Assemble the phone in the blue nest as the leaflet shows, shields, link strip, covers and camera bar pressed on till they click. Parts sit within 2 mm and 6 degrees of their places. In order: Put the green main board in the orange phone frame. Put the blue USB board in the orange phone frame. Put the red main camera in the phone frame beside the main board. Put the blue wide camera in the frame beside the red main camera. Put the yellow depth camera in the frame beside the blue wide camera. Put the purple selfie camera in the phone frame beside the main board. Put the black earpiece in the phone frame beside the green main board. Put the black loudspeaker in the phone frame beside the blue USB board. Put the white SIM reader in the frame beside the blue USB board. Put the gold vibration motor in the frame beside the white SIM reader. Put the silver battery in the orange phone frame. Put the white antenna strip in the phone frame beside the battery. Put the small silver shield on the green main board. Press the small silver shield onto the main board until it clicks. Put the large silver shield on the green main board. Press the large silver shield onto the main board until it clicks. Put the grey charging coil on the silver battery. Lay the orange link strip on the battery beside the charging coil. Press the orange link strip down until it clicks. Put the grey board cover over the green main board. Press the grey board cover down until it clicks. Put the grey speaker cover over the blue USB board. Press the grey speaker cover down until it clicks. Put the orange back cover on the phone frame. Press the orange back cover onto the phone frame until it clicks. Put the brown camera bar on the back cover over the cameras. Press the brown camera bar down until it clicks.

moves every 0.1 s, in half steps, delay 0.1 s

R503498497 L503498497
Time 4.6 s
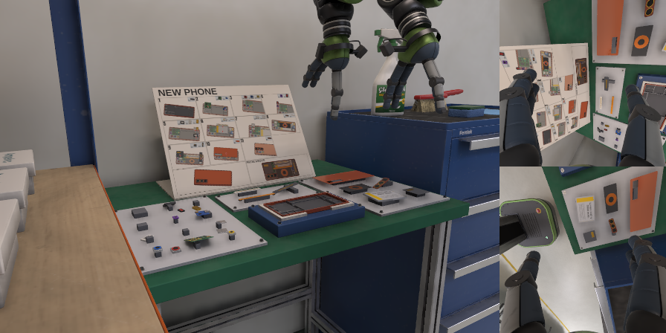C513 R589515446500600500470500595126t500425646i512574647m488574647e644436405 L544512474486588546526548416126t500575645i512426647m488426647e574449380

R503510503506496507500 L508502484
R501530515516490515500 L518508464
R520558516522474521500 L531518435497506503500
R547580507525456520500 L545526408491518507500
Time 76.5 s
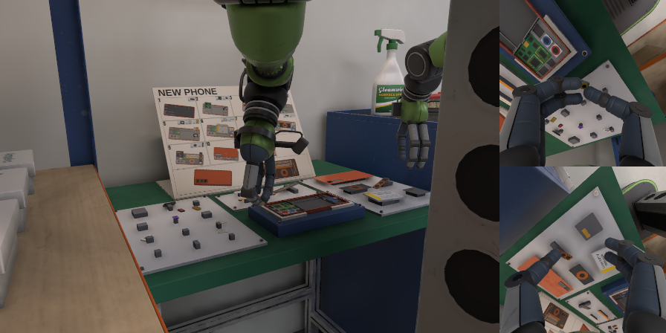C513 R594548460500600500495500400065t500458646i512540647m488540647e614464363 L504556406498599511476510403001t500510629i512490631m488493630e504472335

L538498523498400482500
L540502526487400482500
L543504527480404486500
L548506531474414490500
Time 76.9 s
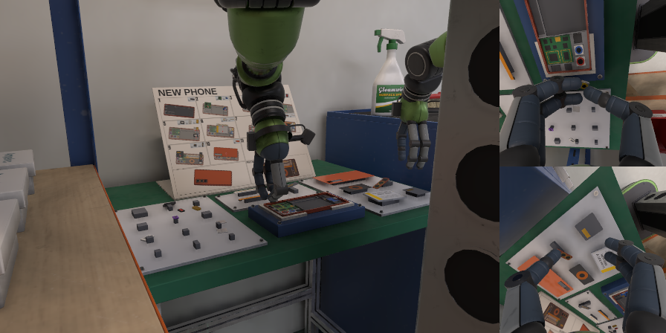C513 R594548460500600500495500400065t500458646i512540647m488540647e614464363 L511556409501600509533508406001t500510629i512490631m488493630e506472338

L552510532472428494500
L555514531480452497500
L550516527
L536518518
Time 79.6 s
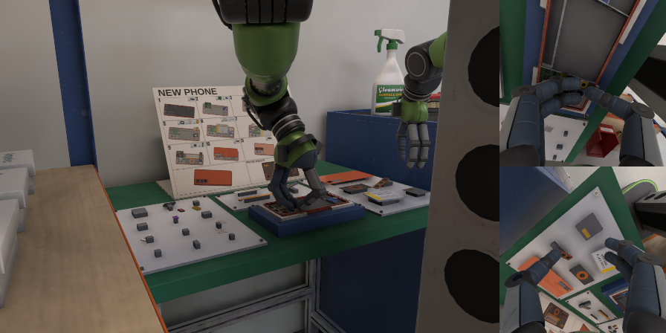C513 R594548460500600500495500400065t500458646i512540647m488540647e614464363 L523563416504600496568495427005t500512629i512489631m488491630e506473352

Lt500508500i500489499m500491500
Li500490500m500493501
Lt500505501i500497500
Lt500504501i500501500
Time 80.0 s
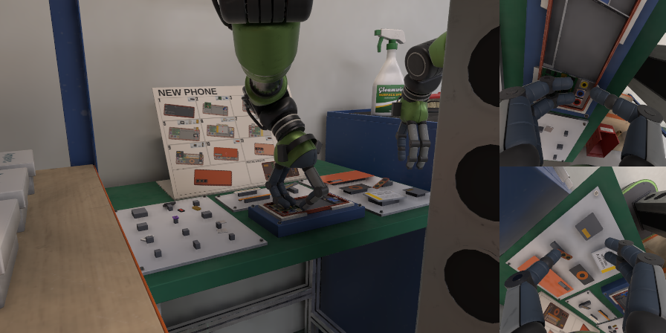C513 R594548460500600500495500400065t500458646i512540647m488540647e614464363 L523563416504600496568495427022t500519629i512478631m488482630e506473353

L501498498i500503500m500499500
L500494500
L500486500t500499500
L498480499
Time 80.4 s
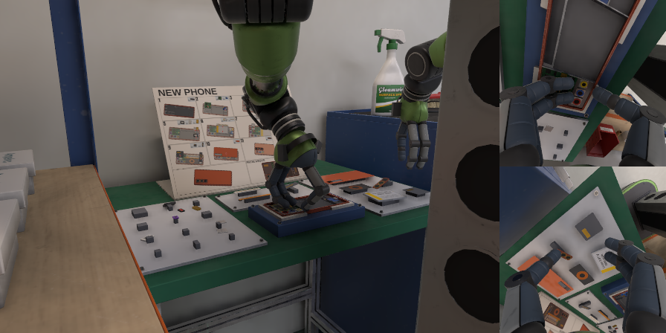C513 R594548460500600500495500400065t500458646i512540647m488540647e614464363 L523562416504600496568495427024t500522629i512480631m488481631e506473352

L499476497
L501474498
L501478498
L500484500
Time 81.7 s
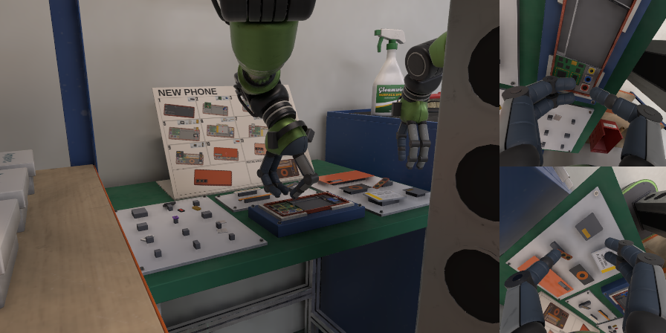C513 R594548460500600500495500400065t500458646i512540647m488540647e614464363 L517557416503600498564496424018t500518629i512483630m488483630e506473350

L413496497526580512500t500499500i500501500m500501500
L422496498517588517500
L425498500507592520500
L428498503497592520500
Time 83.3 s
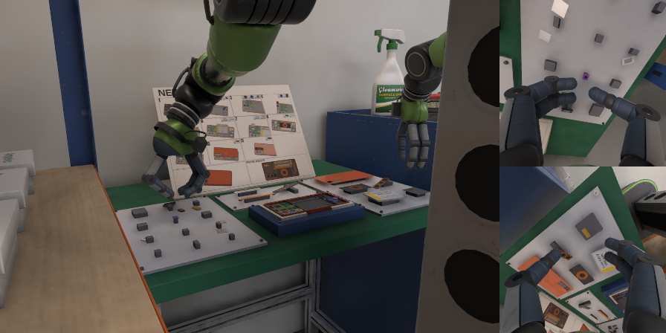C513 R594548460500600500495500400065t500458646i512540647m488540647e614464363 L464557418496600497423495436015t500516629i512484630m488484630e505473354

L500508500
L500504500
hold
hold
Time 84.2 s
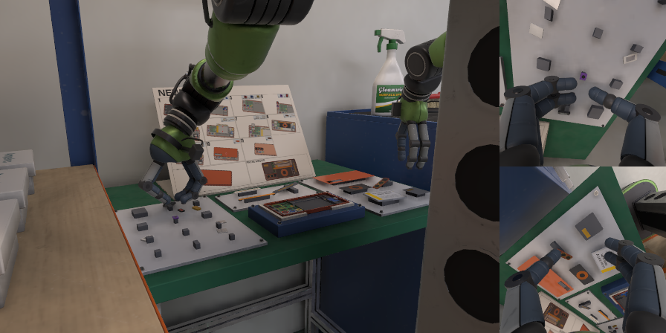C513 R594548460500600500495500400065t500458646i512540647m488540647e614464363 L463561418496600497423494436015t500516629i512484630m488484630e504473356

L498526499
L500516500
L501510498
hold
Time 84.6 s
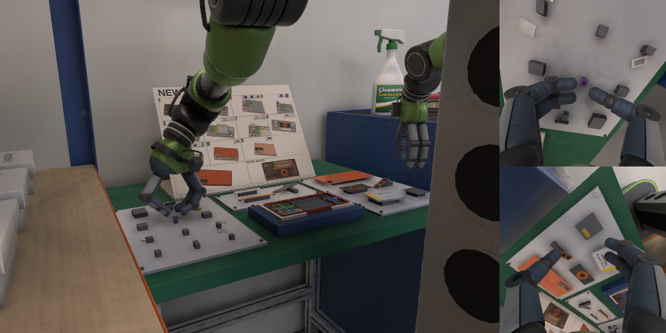C513 R594548460500600500495500400065t500458646i512540647m488540647e614464363 L462566418497600496424495436015t500516629i512484630m488484630e503473359

hold
L501500498
L501500498
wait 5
L501498498
hold
hold
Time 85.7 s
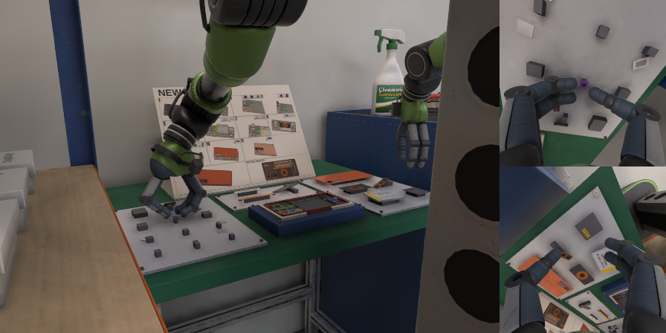C513 R594548460500600500495500400065t500458646i512540647m488540647e614464363 L462567418496600496424495435015t500516629i512484630m488484630e503473359

hold
Lt500496500i500505500m500505500
hold
Lt500496500
Lt500496500i500505500m500505500
Lt500496500i500505500m500505500
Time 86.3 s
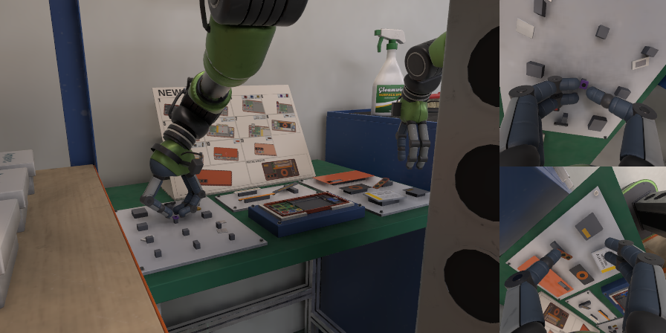C513 R594548460500600500495500400065t500458646i512540647m488540647e614464363 L462567418496600496424495435007t500513629i512488630m488489630e503473359

Lt500496500
Lt500496500i500505500m500505500
Lt500499500i500501500m500500499
Lt500498498i500502498m500500499
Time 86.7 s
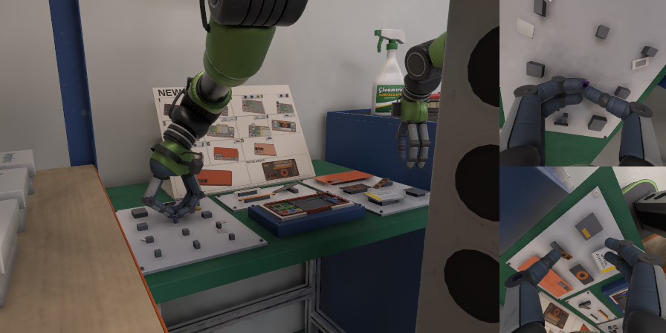C513 R594548460500600500495500400065t500458646i512540647m488540647e614464363 L462567418496600496424495435000t500510630i512491631m488494630e503473359

hold
L501498498t500497498i500504498m500501500
L501492498t500497499
L501486498
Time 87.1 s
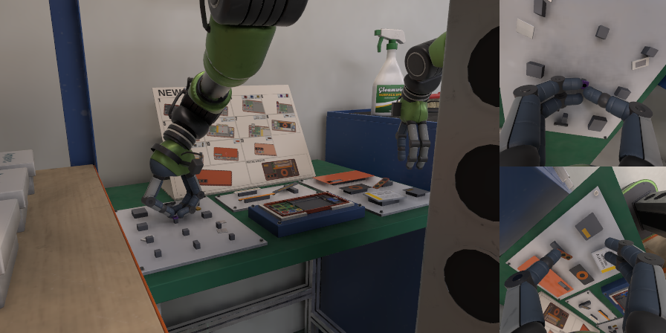C513 R594548460500600500495500400065t500458646i512540647m488540647e614464363 L462567418496600496424495435000t500509629i512491631m488494629e503473359

L501480498
L503472499
L503466499
L502466501
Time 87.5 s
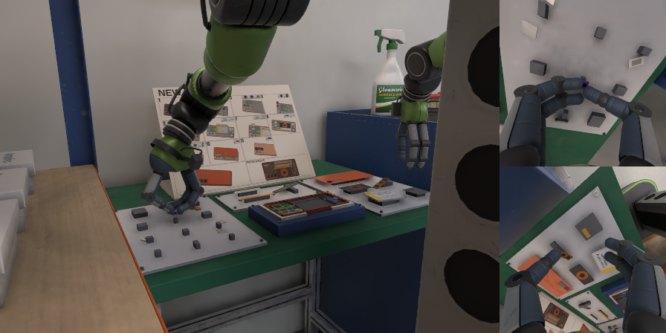C513 R594548460500600500495500400065t500458646i512540647m488540647e614464363 L462564418496600496424495435000t500509630i512491632m488495630e504473358

L500474500
L501482498
L501490498
hold
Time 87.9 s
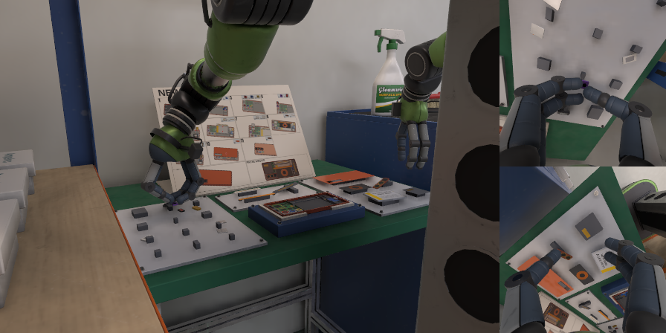C513 R594548460500600500495500400065t500458646i512540647m488540647e614464363 L462559418496600496424495436000t500509630i512491632m488495630e505473356

hold
hold
L520490499
L540484500
L573480500
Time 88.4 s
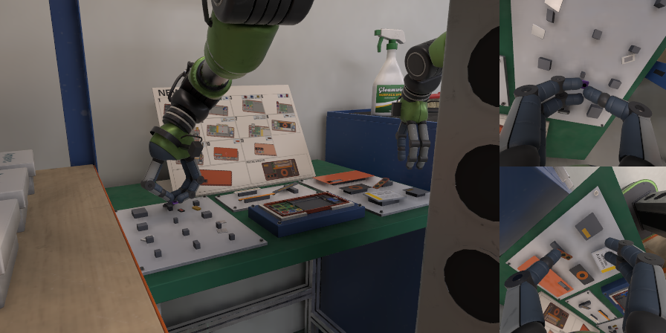C513 R594548460500600500495500400065t500458646i512540647m488540647e614464363 L463559418496600496424495435000t500509630i512491632m488495630e505473355

L596484500
L618488499
L630494500500502500500
L639498501
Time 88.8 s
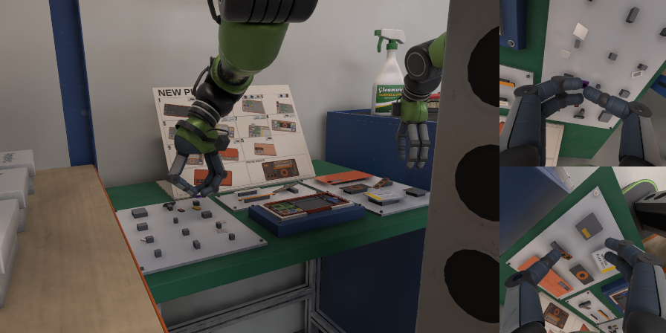C513 R594548460500600500495500400065t500458646i512540647m488540647e614464363 L477556418496600496424495435000t500509630i512491632m488495630e506473351

L639502499
L629506499501500498500
L611510499
L588514499
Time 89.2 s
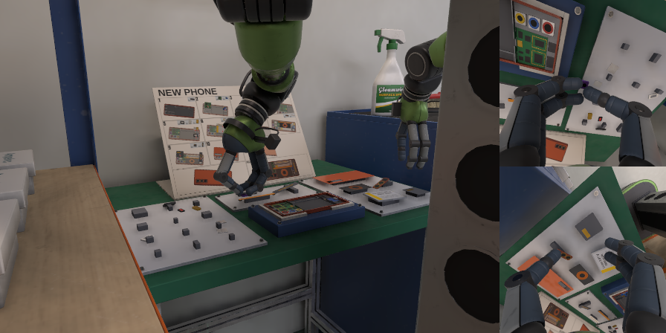C513 R594548460500600500495500400065t500458646i512540647m488540647e614464363 L496556418495600497423494436000t500509630i512491632m488495630e506473351

L565516499
L539518500
L520518499t500498499i500505497
L506514500
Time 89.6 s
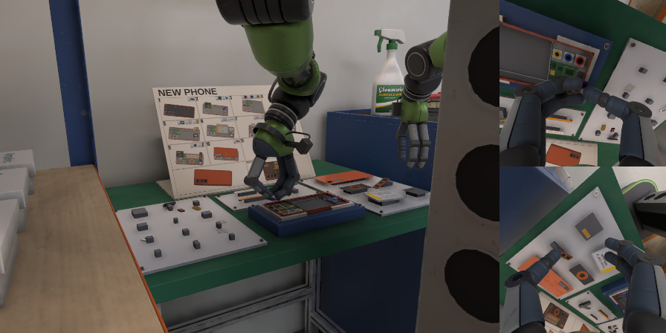C513 R594548460500600500495500400065t500458646i512540647m488540647e614464363 L511558418495600497423494436000t500509630i512491632m488495630e506473354

hold
L500504500
hold
hold
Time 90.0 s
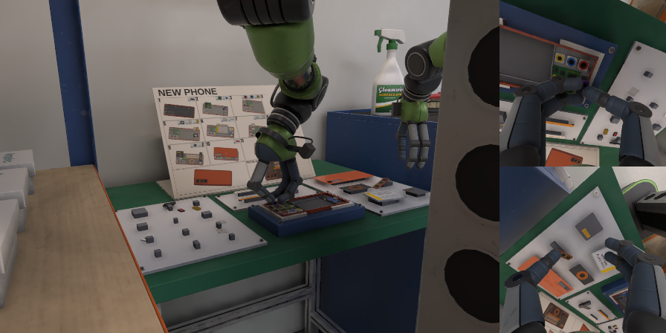C513 R594548460500600500495500400065t500458646i512540647m488540647e614464363 L512560419496600497423495436000t500510630i512492631m488495630e506473355

hold
L501506498
L500510500
L500512500
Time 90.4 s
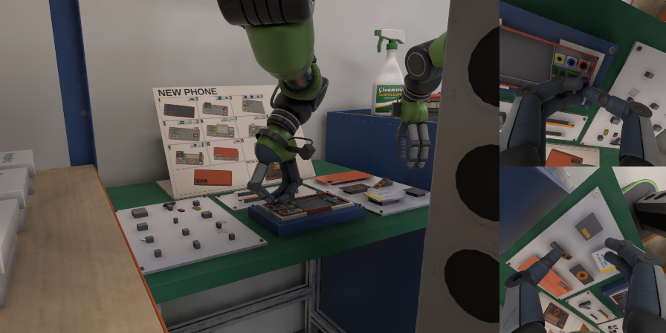C513 R594548460500600500495500400065t500458646i512540647m488540647e614464363 L512561418496600497423495436000t500510630i512492631m488495630e506473355

L500510500
L499508497
L499506497
hold
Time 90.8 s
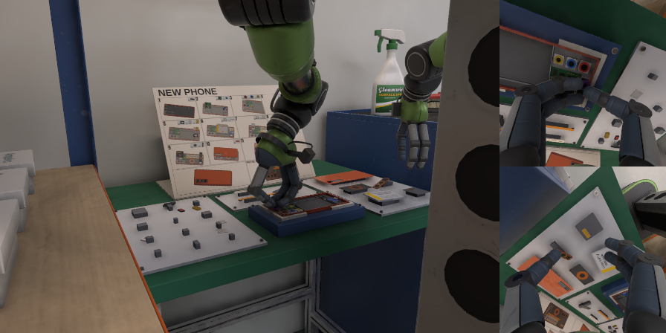C513 R594548460500600500495500400065t500458646i512540647m488540647e614464363 L512563419496600497423495436000t500509630i512492631m488495630e507473356

hold
hold
Lt500499499i500502499
Lt500500501i500501500
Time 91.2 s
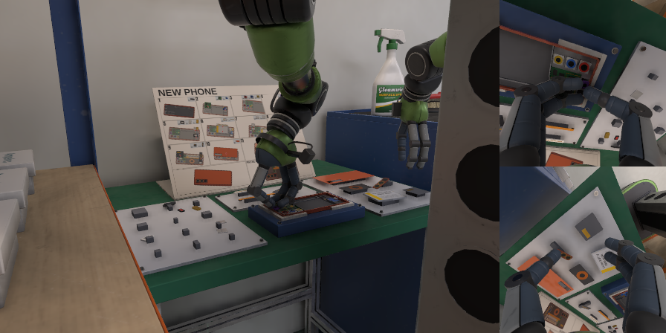C513 R595548460500600500495500400065t500458646i512540647m488540647e614464363 L512563419496600497423495436000t500509630i512491631m488495630e507473356

Lt500502500i500499500m500498500
Lt500503500i500497500m500497500
Lt500505500i500495499m500495500
Lt500510501i500492500m500490501
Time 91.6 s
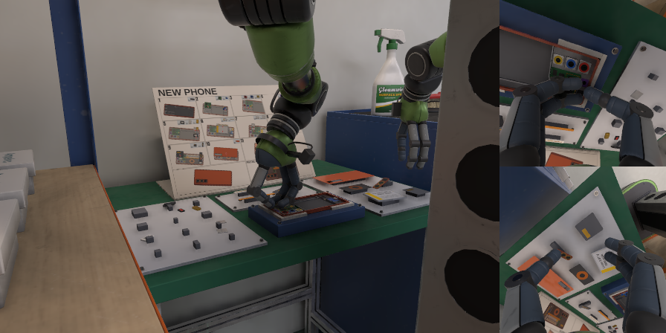C513 R594548460500600500495500400065t500458646i512540647m488540647e614464363 L512563419496600497423495436002t500510629i512490631m488493630e507473356

Lt500512501i500492500m500489501
Lt500508500i500494500
Lt500502500
hold
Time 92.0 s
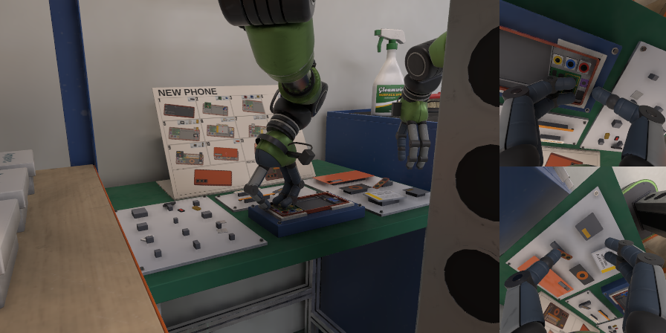C513 R594548460500600500495500400065t500458646i512540647m488540647e614464363 L512563419496600497423495436022t500521630i512482631m488482630e507473356

L501498498m500499500
L501494498
L501488498
L500480500
L501474498
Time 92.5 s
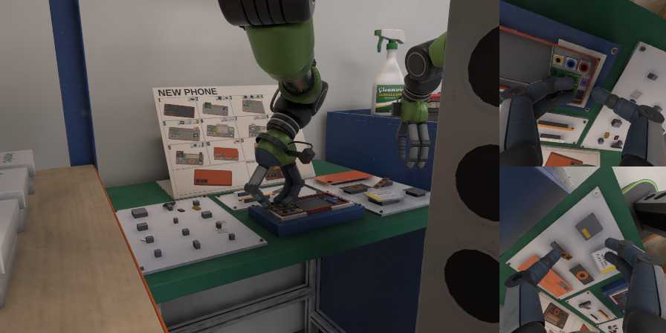C513 R594548460500600500495500400065t500458646i512540647m488540647e614464363 L512562419496600497423495436022t500520630i512481631m488481631e507473355

L500472500
L501478498
L500484500
hold
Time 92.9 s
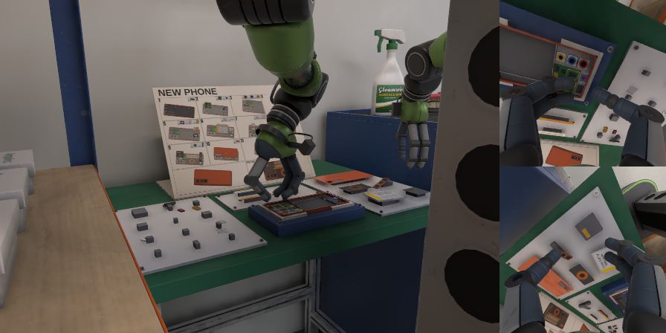C513 R594548460500600500495500400065t500458646i512540647m488540647e614464363 L512558419496600497423495436022t500520630i512481631m488481631e506473354

hold
L501498498
hold
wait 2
L477498504502492501500t500497500i500503500m500503500
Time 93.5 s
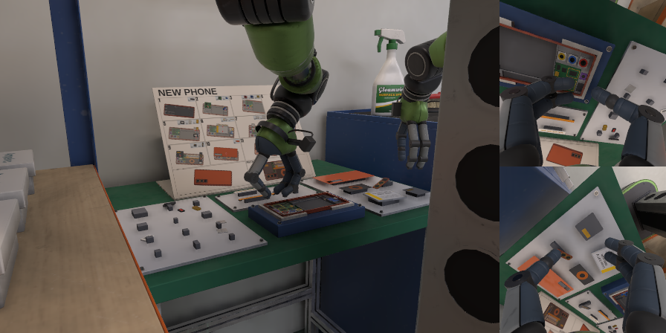C513 R594548460500600500495500400065t500458646i512540647m488540647e614464363 L512557419496600497423495436022t500520630i512481631m488481631e506473354

L458498510504482500500t500498499i500502499m500502499
L444498513511462500500t500497500i500503500m500503500
L445498511517440500500t500498499i500501499
L449498511522422500500t500500501i500500501m500499500
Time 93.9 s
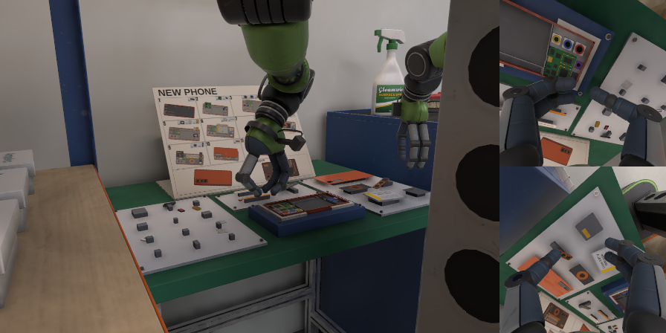C513 R594548460500600500495500400065t500458646i512540647m488540647e614464363 L506557420497600500432497427017t500518629i512483630m488483630e506473353

L454496508523410496500t500499500i500501500m500501500
L460496509521404495500
L463496508516402491500m500501500
L465498508512400490500
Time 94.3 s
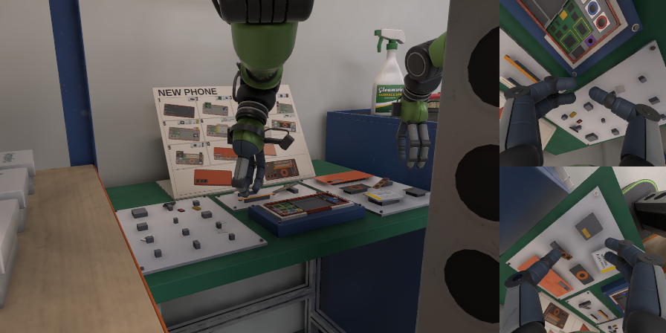C513 R594548460500600500495500400065t500458646i512540647m488540647e614464363 L498557422496599510476509403016t500517629i512484631m488484630e506473352

L467498509507400488500
L469500508500400487500
L469500508496400488500
L469502508492402488500
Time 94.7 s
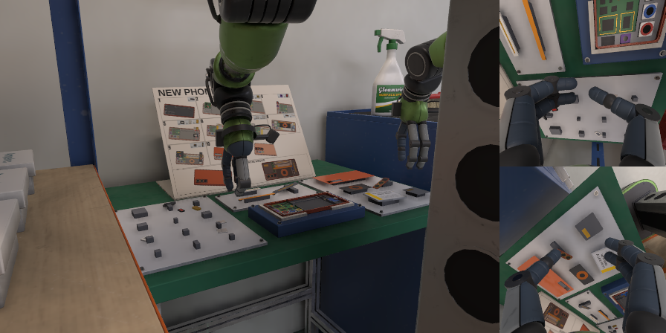C513 R594548460500600500495500400065t500458646i512540647m488540647e614464363 L493556424496599511533512406015t500517629i512484631m488484630e506473353

L469502508488402487500
L469500508487402489500
L472500507489400489500
L472500507495400492500
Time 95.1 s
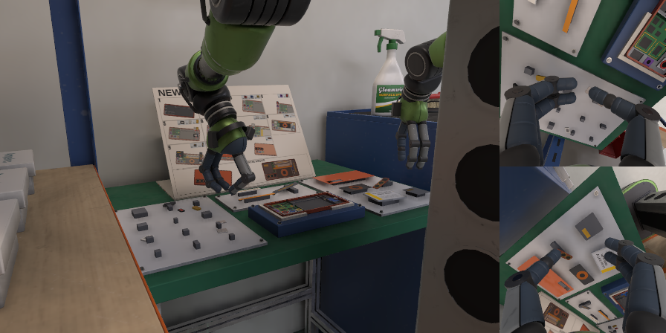C513 R594548460500600500495500400065t500458646i512540647m488540647e614464363 L488557425499600503579503438015t500517629i512484631m488484630e504473357

L470500506498400493500
L470500506500400496500
L467498507501400496500
L467500507501398496500
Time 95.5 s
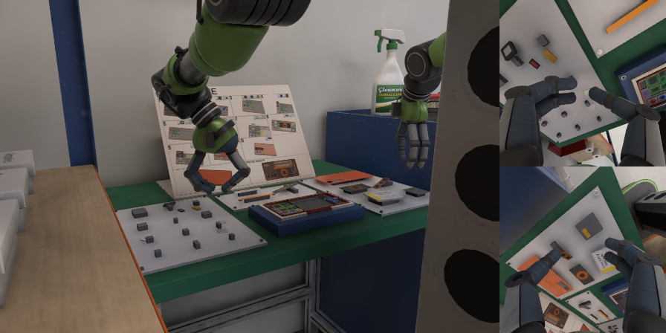C513 R594548460500600500495500400065t500458646i512540647m488540647e614464363 L483557427501600501600499491015t500517629i512484631m488484630e504473356

L465500508501398496500
L460500509501398496500
L455502511501402496500
L446504514501412496500
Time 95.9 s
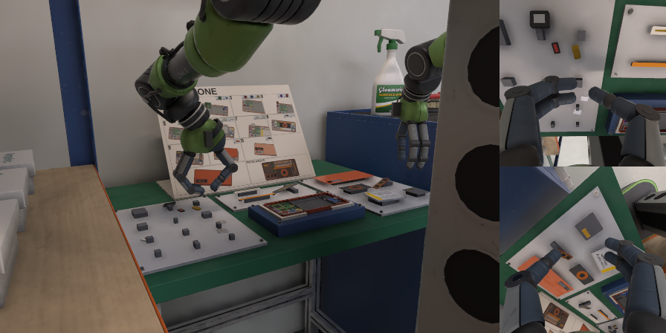C513 R594548460500600500495500400065t500458646i512540647m488540647e614464363 L478557428502600502591497540015t500517629i512484631m488484630e506473352

L436506517501428496500
L434510516501454498500
L441514514
L460516509500492500500
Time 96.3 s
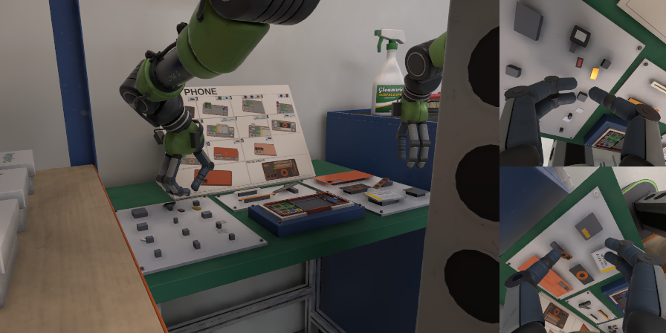C513 R594548460500600500495500400065t500458646i512540647m488540647e614464363 L467559431504600504564495577015t500517629i512484631m488484630e506473353

L482516504
L495512502
L500508500
hold
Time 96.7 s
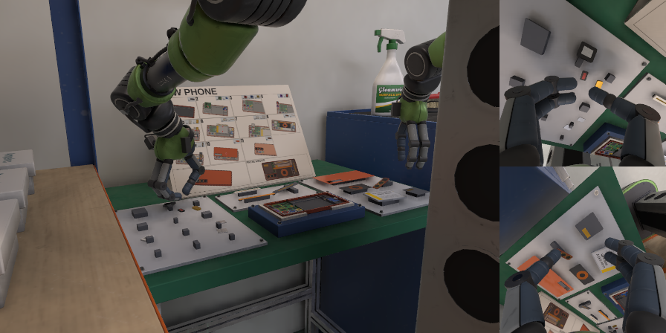C513 R594548460500600500495500400065t500458646i512540647m488540647e614464363 L463561432504600504563495578015t500517629i512484631m488484630e502473356

hold
hold
L503518499
L504534500501500503500
L504540500
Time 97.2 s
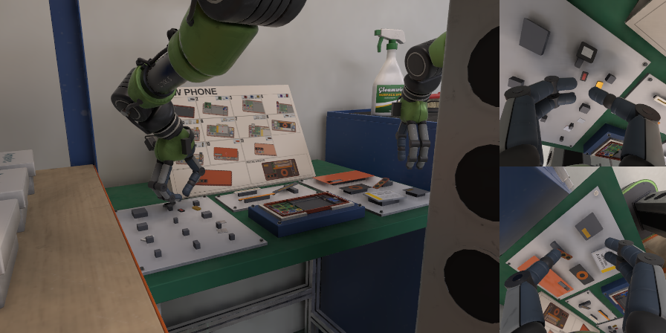C513 R594548460500600500495500400065t500458646i512540647m488540647e614464363 L463562432504600504563495578015t500517629i512484631m488484630e502473357

L504536501
L502526501
L503518499
hold
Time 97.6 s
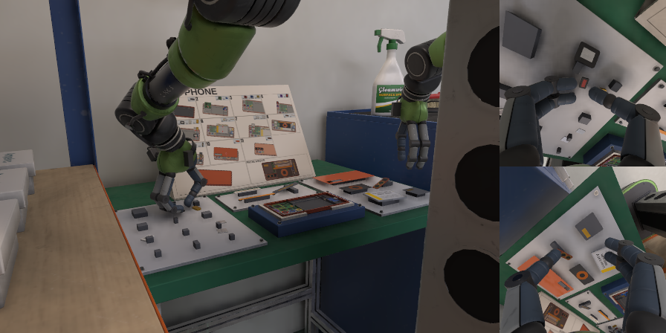C513 R594548460500600500495500400065t500458646i512540647m488540647e614464363 L464568433503600504563495578015t500517629i512484631m488484630e501473358

L500504500
Lt500501500
hold
hold
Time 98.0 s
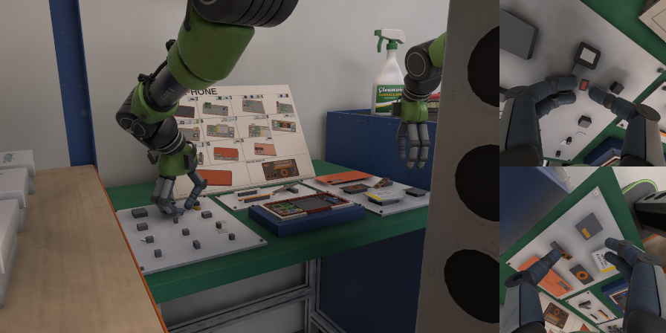C513 R594548460500600500495500400065t500458646i512540647m488540647e614464363 L464569433503600504563495578015t500516629i512484630m488484630e500473359

Lt500496501i500505501m500504501
hold
Lt500496500i500505500m500505500
Lt500495500i500505500m500505500
Lt500495500i500505500m500505500
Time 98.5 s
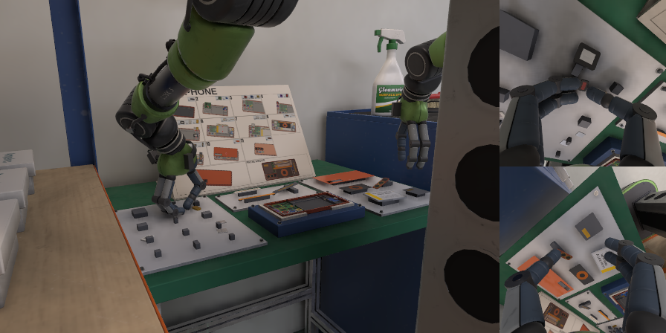C513 R594548460500600500495500400065t500458646i512540647m488540647e614464363 L464569433502600504563495578008t500513629i512489631m488488631e500473359

Li500505500m500505500
Lt500496501i500501500m500505500
Lt500499499i500502498m500500499
Lt500498498m500499499
